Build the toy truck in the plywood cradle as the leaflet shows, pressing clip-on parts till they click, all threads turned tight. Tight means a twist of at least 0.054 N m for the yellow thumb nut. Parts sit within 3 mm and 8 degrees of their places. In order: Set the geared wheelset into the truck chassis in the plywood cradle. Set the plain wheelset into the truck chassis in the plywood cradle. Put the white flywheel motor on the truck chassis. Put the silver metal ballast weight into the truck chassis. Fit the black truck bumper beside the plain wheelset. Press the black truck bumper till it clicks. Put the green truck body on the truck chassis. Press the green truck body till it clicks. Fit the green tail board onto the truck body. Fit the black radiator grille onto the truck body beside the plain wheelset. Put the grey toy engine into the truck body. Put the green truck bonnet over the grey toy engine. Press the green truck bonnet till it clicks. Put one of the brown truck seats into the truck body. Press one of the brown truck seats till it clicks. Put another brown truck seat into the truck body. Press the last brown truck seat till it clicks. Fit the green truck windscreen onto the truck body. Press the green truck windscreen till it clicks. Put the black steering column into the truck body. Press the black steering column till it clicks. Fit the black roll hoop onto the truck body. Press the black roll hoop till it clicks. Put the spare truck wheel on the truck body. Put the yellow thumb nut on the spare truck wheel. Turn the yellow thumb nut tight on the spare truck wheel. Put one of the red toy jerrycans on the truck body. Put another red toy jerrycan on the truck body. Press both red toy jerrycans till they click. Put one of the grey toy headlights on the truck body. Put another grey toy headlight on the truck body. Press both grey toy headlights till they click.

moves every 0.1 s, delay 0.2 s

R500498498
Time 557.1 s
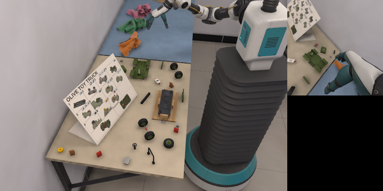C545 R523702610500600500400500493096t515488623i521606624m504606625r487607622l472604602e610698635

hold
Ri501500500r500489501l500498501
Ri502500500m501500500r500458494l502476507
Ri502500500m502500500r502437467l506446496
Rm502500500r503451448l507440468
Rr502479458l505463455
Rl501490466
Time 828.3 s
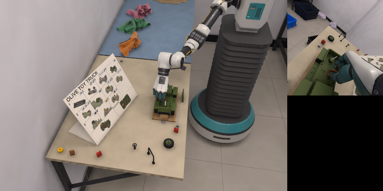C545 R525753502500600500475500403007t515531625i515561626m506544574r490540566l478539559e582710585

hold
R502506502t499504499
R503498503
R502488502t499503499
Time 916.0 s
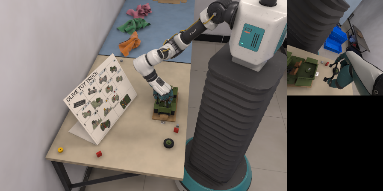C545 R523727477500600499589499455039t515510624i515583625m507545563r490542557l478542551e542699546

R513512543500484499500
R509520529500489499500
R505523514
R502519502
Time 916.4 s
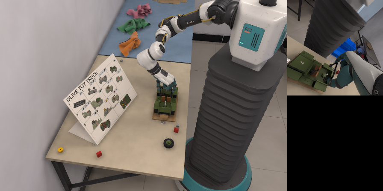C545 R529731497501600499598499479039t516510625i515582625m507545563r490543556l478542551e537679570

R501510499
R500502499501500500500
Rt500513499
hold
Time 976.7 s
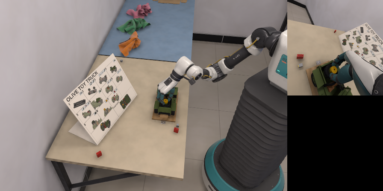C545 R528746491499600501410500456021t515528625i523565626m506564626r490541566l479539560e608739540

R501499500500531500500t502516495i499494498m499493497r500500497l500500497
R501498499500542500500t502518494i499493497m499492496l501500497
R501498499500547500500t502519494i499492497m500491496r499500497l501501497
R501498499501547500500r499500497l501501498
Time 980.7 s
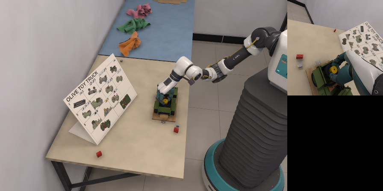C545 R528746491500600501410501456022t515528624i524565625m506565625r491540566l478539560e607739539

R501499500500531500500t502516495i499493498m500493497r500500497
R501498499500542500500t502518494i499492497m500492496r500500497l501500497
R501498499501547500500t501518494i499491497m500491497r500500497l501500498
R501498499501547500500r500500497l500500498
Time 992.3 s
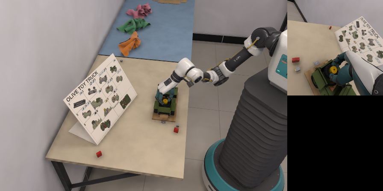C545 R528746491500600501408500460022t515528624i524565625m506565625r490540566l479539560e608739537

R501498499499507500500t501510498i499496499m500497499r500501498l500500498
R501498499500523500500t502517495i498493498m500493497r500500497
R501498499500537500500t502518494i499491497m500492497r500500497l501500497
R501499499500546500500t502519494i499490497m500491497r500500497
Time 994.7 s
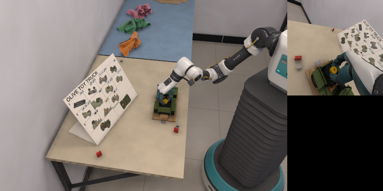C545 R528747491500600500406500465020t515529624i524563625m506563625r490540565l478539558e608739537

R501498499500547500500r500500497l501500498
R501498499501547500500l500500498
R501498500501543500500t502515496i499492498m500494498r500500498
R501497499501530500500t500505499i500497499m500498499r500501500l500501500
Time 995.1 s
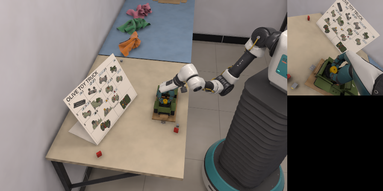C545 R528747491500600499403500525018t515530624i523563625m506563625r490540561l479540555e612743516

R501497500501514501500t500499500i500501500m500501500r500500502l500500501
R501498500501502501500t500497500i500503500m500503500
R501498500500494500500t500497500i500503500m500503500r500500501
R501498500500478500500
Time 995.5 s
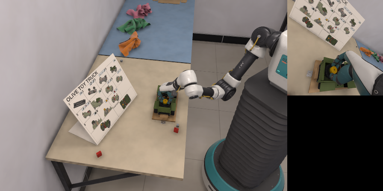C545 R528746491500600500417499556023t514527625i524565625m506564625r490540562l478540555e611741504

R501498500500463500500i500502500r500500501l501500501
R502499501500455500500t501499500m501501500r500500502l501499502
R502498500500453500500t501500500m501501500r500500502l501499503
R501498500500452500500r500500502l500500502
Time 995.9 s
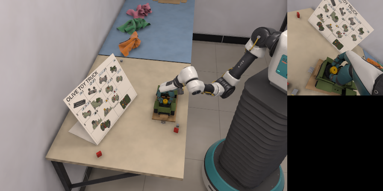C545 R528747491500600500403500524027t514525625i524567625m506567625r490540563l479540556e612743511

R501497499499456500500m500501500r500500502l500500502
R502497499499472500500
R503498499499488500500
hold
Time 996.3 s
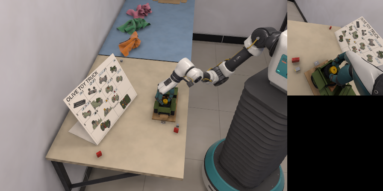C545 R528746491500600501408500461028t515525625i524568625m506568625r490540566l479539559e608739537

hold
hold
hold
R500498501500499500500t500506500i500495500m500496500
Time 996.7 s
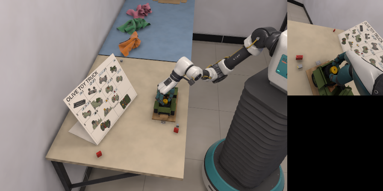C545 R528746491500600500409500459028t515525625i524568625m506568625r490540566l479539559e608739538

R500498500500498500500
R500498500500501500500t500506500i500495500m500496500
R500498500500508500500t500502499i500499500m500501500
R500499499500523500500t501510497i499496499m500498499r500501499l500500499
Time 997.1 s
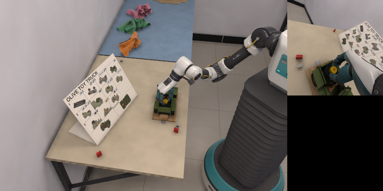C545 R528746491500600500409500459021t515528625i524564626m506565625r490540566l479539559e607739539

R501499499500537500500t501517494i499492497m500494497r500500497l500500497
R501498498500545500500t502522493i498490497m499492497l501500497
R501498499501547500500r500500497
R500498499501547501500t504520494r500500497l501501498
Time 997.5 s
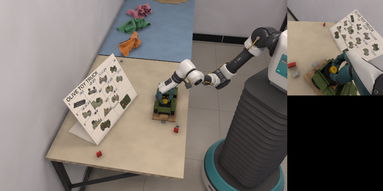C545 R528747491501600499400500493018t514530624i524563625m506563624r490540564l479539557e610742528

R500498500501543501500t504515496i499493498m500495499r500500498l500500498
R501498500501529500500t501505499i500497500m500498500r500500501l500499500
R501498500501514500500t500499500i500501500m500501500l500499501
R501498500500502500500t500497500i500503500m500503500
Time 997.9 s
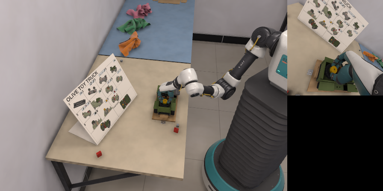C545 R528746491500600499414500552018t513530624i524563625m505563624r490540561l479539555e611742507

R501498500500493500500m500504500
R501498500500477500500i500503500m500502500
R501498500500463500500
R501498501500455501500
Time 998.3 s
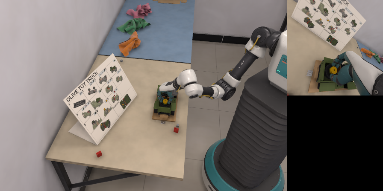C545 R527747491500600500411501546025t513526624i524567626m505566625r490540563l479539556e611742507

R501498500500453501500
R502498500500453500500
R502498499499455500500t501501500i500494500m501497501r500500503l500500504
R502498499499469500500
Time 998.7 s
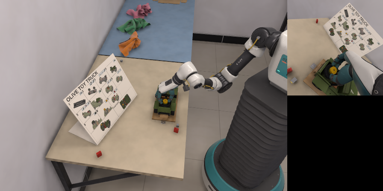C545 R527747491500600501401500485026t513526624i524567626m505566624r490540563l479539556e610742528

R502498499499485500500m501496501
R502498499499499500500t501505499i500498499m500499499l500501500
R501498499499508500500t501510498i499496498m500498498r500501498l501501498
R501498499500523500500t501511497i499495498r500500497l501500497
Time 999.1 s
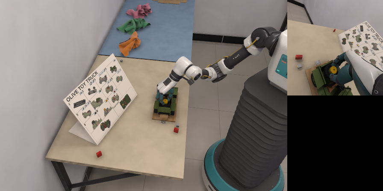C545 R527747491500600500409500458022t514526624i524563626m507563626r490540566l479539560e607739539

R501498499500537500500t502512497i499494498m500497498l501500497
R501498499500545500500t502513497i499493498m499496499r500500497
R501497499501548500500t503515496i499492498m499495498r500500497l500500498
R501497499501547500500t503517495m500494498l500500498
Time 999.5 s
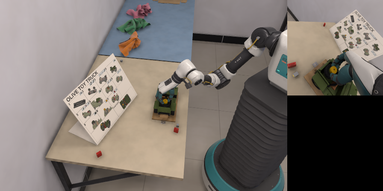C545 R528747491500600499400500493019t514529624i524563625m507563624r491540563l479539556e610742528

R501497499501543501500t502513496i499494498m500496498
R500497500501530501500t501504499i499498499m500499499r500500501l500500501
R500497500501514500500t500498500i500501500m500501500
R501497500501502500500t501496500i500503500m500503500
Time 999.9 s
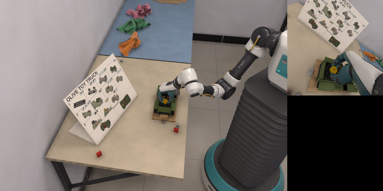C545 R528747491500600499416500554019t513529624i524563625m506563624r491540560l479539555e611741505

R501498500500493500500i500503500
R501499500500478500500
R501498500500463500500i500503500m500502500r500500502l500500501
R502498500500455500500t501500500m500502501l500500502
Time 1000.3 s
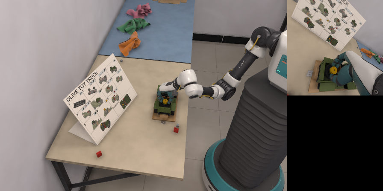C545 R527747491500600500411500546025t514525624i524566625m506566624r491540561l479539556e611742507

R502498500500453501500
R501498500500453501500r500500502l500500502
R502498500499456500500t501504500i500496500m500496500r499500503l500500502
R502497499499470499500
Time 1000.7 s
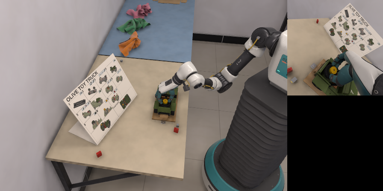C545 R527747491500600500400500492028t514525624i524568625m506567625r491540563l479539558e611743522

R502498499499487500500i500496500m500495500
R501498498499499500500t500499500i499500500m500501500
R501498499500507500500t501506499i499497499m500498499r500501499l501500499
R501498499500523500500t501514496i499494498m500495497r500500497l501500497
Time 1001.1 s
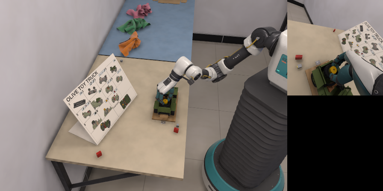C545 R527747491500600500409500458022t515527624i524564625m506563625r490540566l478539559e607739539

R501499500500538500500t502519494i499491497m500492496
R501498499500546500500m500493498r500500497l501500497
R501498499500548500500t502518495i499491498r500500497
R501498499501547500500l500500498
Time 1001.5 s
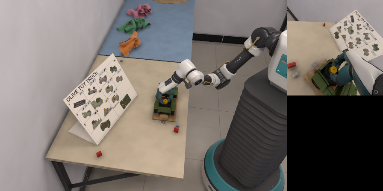C545 R528747492500600499400500493018t515529623i524563625m506562624r490540563l479539557e610742528

R501498499501543500500t502513496i499494498m500495498
R500498499501529500500t501505499i499498499m500498499r500500501l501500500
R500498499501515501500t501499500i500502500m500501500l500500501
R501498500501502501500t501498500i500503500m500502500
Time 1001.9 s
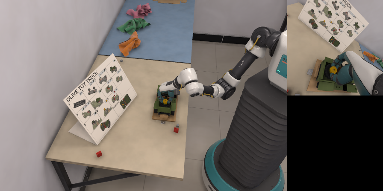C545 R528747491500600499414501551019t514529624i524563625m506562625r490540561l479539555e611742507

R501498500500493500500m500502500l500500501
R501499500500478500500
R501498500500463500500
R502498501500455500500
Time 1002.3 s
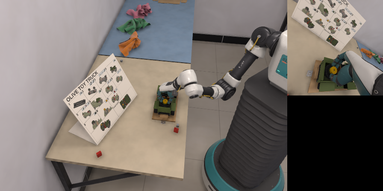C545 R527747491500600500411500546024t514526624i524566625m506564625r490540562l479539556e611742507

R501497501500452500500
R501498500500453500500
R502498499499457500500
R502498499499472500500
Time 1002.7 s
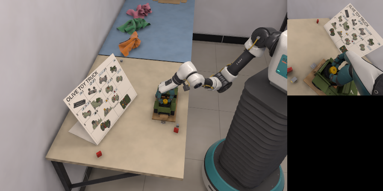C545 R527747492500600501401500483024t515526624i524566625m506565625r490540562l479539556e609742528

hold
Rm500502500r500500501l501500501
Ri500501500m500503500r500500502l500500502
hold
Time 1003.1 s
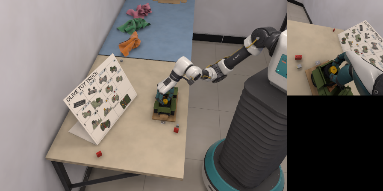C545 R527747491500600500409500459024t514526624i524566625m506565625r490540562l479539556e607739538

R501498500l500500501
hold
hold
R501497499
hold
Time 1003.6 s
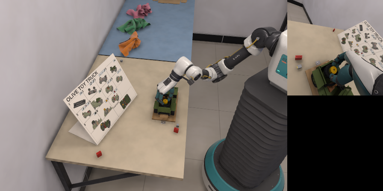C545 R527747491500600500408500460026t514526624i524567625m506567625r490540564l479539558e607739539

hold
hold
R502499499500498500500t501504501i500497501m500496501r500501502l500500502
R502500499500497500500
R502499500500501500500t501499500i500496500m500496500
